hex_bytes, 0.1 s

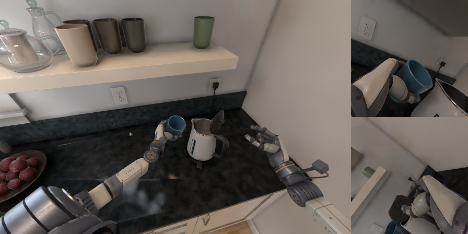R 288 398 366, -76 -8 64, 65 -3 76, 26, tips 15 18 124, 15 75 125, 6 44 74, -10 40 66, -22 39 59. L -2 522 509, 74 34 58, 52 26 -81, 84, tips 14 0 124, 21 -102 125, 4 -96 125, -13 -98 122, -27 -95 107. Camera 706, 0 66 75, 100 0 0

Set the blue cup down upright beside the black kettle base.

800800800800800800B9A8008008008008008008008008008008008008008008007B37F87FB7D58257C049D800800800800800800800800800800800800800800800
